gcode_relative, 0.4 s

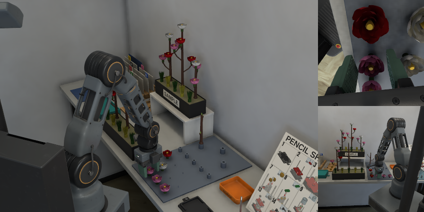R 363 -94 835, 0 0 -100, 89 -45 0, 48. Camera -777 -683 1816, 79 37 -48, 41 -91 -3

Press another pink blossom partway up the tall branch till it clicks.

G91 G1 X0.0 Y0.0 Z-2.6 A0.0 B0.0 C0.0 S26.2
